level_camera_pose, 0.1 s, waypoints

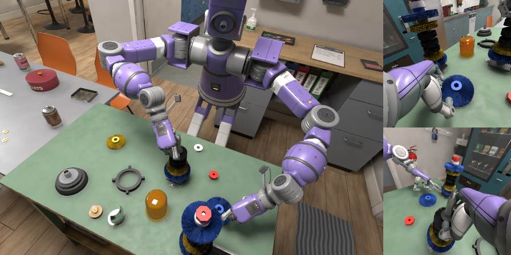R -3 612 488, 39 92 3, 10 0 -100, 18, tips 17 24 107, 17 69 108, 6 45 64, -10 43 57. L 193 725 327, -24 92 31, 79 0 61, 30, tips 15 -16 107, 16 -78 107, 6 -43 74, -10 -40 66. Base. Camera 776, 5 70 71, 100 -8 0
R499653372539592503510500400018t500500500i500500500m500500500r500500500 L548681332476592531579500561030t500500500i500500500m500500500r500500500 B500500500

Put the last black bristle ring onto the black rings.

R499653372538592505511500401019r500501499
